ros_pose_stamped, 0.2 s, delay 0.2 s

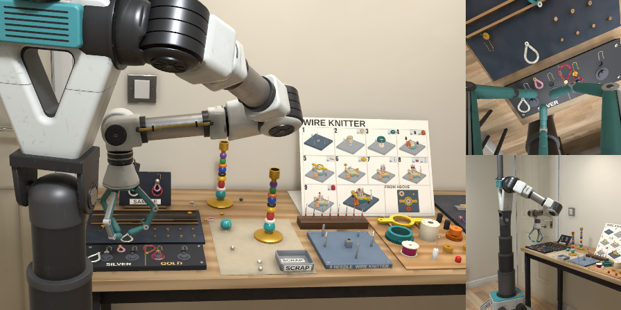R 289 -38 39, -9 -6 -99, -61 -79 10, 25, tips 0 -19 167, 16 10 167, -16 9 167. Base. Camera -911 -409 720, 94 9 -33, 12 -99 7
pose: {position: {x: 0.2887, y: -0.0379, z: 0.0386}, orientation: {x: 0.945, y: -0.323, z: -0.032, w: 0.043}}
gripper: {position: 0.0251}
thumb: {thumb_x: 0.0000, thumb_y: -0.0192, thumb_z: 0.1673}
index: {index_x: 0.0163, index_y: 0.0098, index_z: 0.1673}
middle: {middle_x: -0.0162, middle_y: 0.0093, middle_z: 0.1672}
base: {forward: 0.0000, left: 0.0000, turn_left: 0.000}

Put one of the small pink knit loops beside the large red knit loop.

pose: {position: {x: 0.2965, y: -0.0307, z: 0.0185}, orientation: {x: 0.996, y: -0.091, z: 0.000, w: -0.023}}
gripper: {position: 0.0249}
thumb: {thumb_x: 0.0000, thumb_y: -0.0189, thumb_z: 0.1682}
index: {index_x: 0.0157, index_y: 0.0097, index_z: 0.1673}
middle: {middle_x: -0.0163, middle_y: 0.0091, middle_z: 0.1671}
base: {forward: 0.0001, left: 0.0001, turn_left: 0.000}
